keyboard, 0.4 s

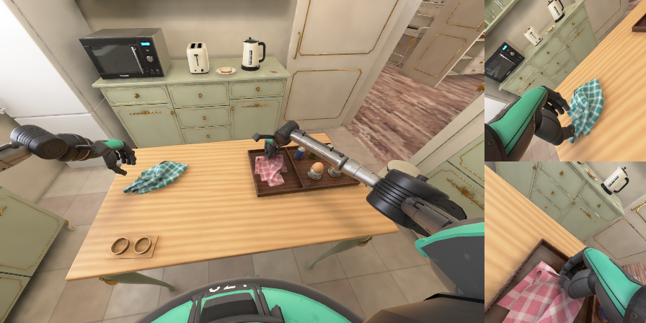R 126 537 527, 1 100 -9, -13 9 99, 0, tips 15 44 122, 21 57 125, 4 56 123, -13 53 122, -28 55 109. L -384 412 353, 1 100 -1, -9 0 -100, 30, tips 15 -25 124, 21 -69 126, 4 -69 125, -13 -70 122, -28 -72 109. Base. Head -8 46. Camera 566, 0 74 68, 100 0 0

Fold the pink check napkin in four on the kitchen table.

R> a1 f8 w11 k1 L> x1
